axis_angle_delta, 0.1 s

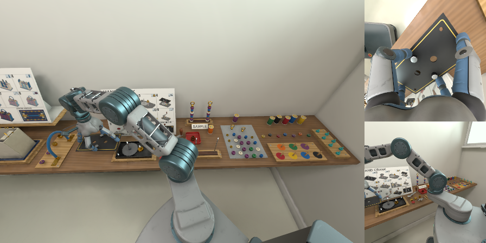R 661 103 117, 1 0 -100, 75 -66 1, 90, tips 0 -55 157, 100 0 155, 0 54 157, -98 0 155. Base. Head -43 45. Camera 0 107 742, 52 -48 -71, -68 -73 0

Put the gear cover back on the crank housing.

position: -3.5 -4.0 1.6; rotation: -0.04 1.00 -0.05 0.5; gripper: 7.5; thumb: 0.0 1.6 -0.3; index: 0.0 0.0 -0.1; middle: 0.0 -2.4 -0.5; ring: 0.1 0.0 0.1
base: 0.0 0.0 0.0
